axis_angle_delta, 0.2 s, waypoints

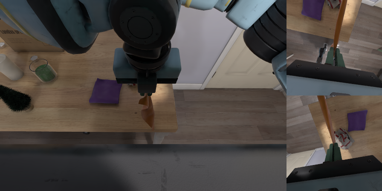R 559 -2 1053, -2 -1 -100, 0 100 -1, 2. L 354 -7 1052, 13 -1 -99, -1 -100 1, 7. Base. Head 0 58. Camera 164 1 1337, 53 0 -85, 0 -100 0

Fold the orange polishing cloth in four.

right position: 0.0 0.6 -0.7; rotation: 0.45 -0.66 -0.60 0.1; gripper: 0.0
left position: 0.0 0.6 -0.7; rotation: 0.38 0.92 0.03 0.2; gripper: 0.7
base: 0.0 0.0 0.0
